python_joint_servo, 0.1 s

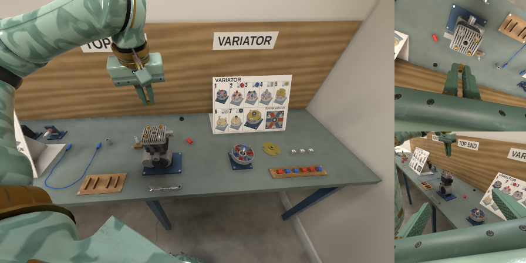R joints 10 38 29 131 -89 96 -87, 354 -235 352, 25 96 -12, 91 -19 36, 110. L joints 120 65 -84 124 152 -139 151, 400 310 348, 18 16 -97, -63 78 1, 9. Torso joints 322. Base. Camera 146 35 561, 65 30 -70, 43 -90 0
right.servo_j([0.181, 0.662, 0.512, 2.279, -1.547, 1.684, -1.511])
right.gripper.move(0.110)
left.servo_j([2.087, 1.129, -1.471, 2.173, 2.646, -2.419, 2.642])
left.gripper.move(0.009)
torso.move(0.322)
base.move(0.000, 0.000, 0.000)

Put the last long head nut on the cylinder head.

right.servo_j([0.178, 0.661, 0.510, 2.278, -1.549, 1.684, -1.515])
left.servo_j([2.072, 1.134, -1.481, 2.189, 2.609, -2.388, 2.628])
left.gripper.move(0.000)
torso.move(0.323)
